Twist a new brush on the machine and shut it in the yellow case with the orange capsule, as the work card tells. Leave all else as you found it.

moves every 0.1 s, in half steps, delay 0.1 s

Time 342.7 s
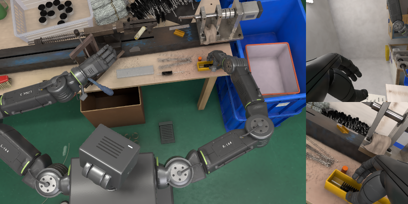C570 R553796403470595502490495599027t513519605i518558605m504559606r489560603l476560592e576738303 L451714370532539586415553508026t513480604i518442605m504441605r490441602l477439592e343722309

R483452483524504485500m500500499r501500500
R479440481529506482500t500501500r501499500
R478440479530504483500
R478450484524502485500
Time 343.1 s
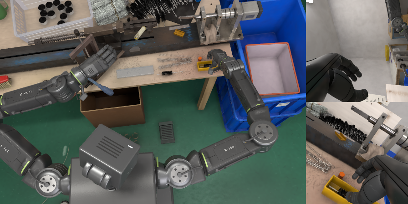C570 R552788402479596517492481598026t513520605i518558605m504559605r489559603l476560592e579737296 L451714370532539586415553508026t513480604i518442605m504441605r490441602l477439592e343722309

R482470486516502491500
hold
hold
hold
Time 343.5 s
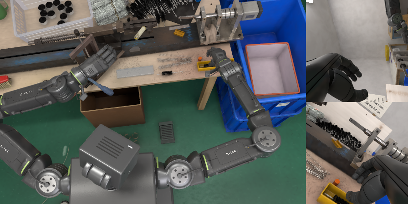C570 R551784401483596524492474596026t513520605i518558605m504559605r490559603l476560592e580738293 L451714370532539586415553508026t513480604i518442605m504441605r490441602l477439592e343722309

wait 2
Rt500499500i499502500m500499500
Rt500493501i499509502m500493497r500496498l501499500
Rt500482501i497520501m501480481r501482487l503489496
Rt500474500i496526499m501480468r502476472l506475483
Rt500476498i496521497m502488467r502480461l505474468
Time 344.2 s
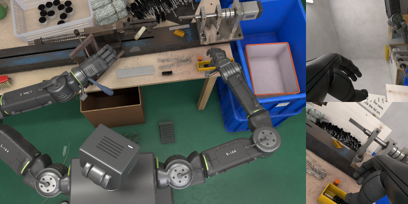C570 R551784401483596524492474596037t513509606i516573607m503544593r490547595l478553590e580738293 L451714370532539586415553508026t513480604i518442605m504441605r490441602l477439592e343722309

Rm501497477r501492467l503486467
Rr500499484
Rm500499495r500500496l500500491
Rr500500498l500500498
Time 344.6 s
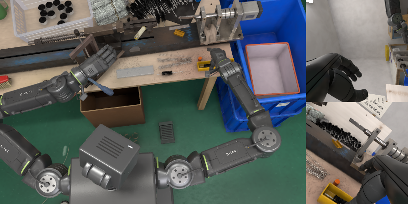C570 R551784401483596524492474596060t513490603i513588604m505537564r491533558l482533554e580738293 L451714370532539586415553508026t513480604i518442605m504441605r490441602l477439592e343722309

Rt500506501i500497501r500501497l500500496
R491502494496506501500t500512501i500492501
R489504498494514502500t500516501i500488501
R487508502492526503500t500513500i500490500
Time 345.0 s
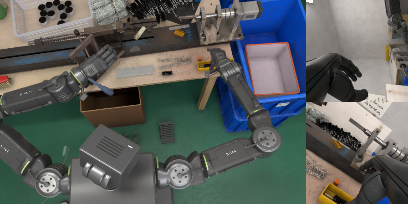C570 R551784401483596524494475597048t513498604i513581606m505536563r492534555l482533550e579738294 L451714370532539586415553508026t513480604i518442605m504441605r490441602l477439592e343722309

R487510507491536504500t500512500i500494499
R487510509489542505500t500513500i500493499
R485508511490546507500t500507500i500490500
R485508511490548507500t500504500i500489500e473486559
